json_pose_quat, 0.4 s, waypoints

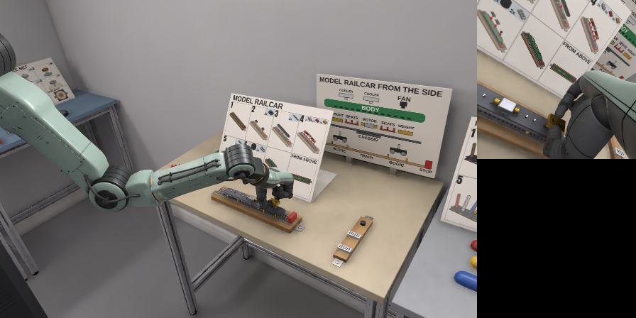R 544 -414 59, 5 -1 -100, 99 -12 5, 7, tips 23 37 129, 24 72 131, 8 54 75, -13 52 68. Base. Camera -129 -928 723, 62 60 -51, 63 -76 -12
{"arm": {"position": [0.544, -0.414, 0.059], "rotation": [0.017, 0.748, 0.663, 0.016], "gripper": 0.007, "thumb": [0.023, 0.037, 0.129], "index": [0.024, 0.072, 0.131], "middle": [0.008, 0.054, 0.075], "ring": [-0.013, 0.052, 0.068]}, "base": [0.000, 0.000, 0.000]}

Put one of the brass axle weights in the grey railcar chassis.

{"arm": {"position": [0.543, -0.413, 0.048], "rotation": [0.018, 0.752, 0.659, 0.015], "gripper": 0.000, "thumb": [0.023, 0.041, 0.127], "index": [0.025, 0.066, 0.129], "middle": [0.008, 0.054, 0.076]}}
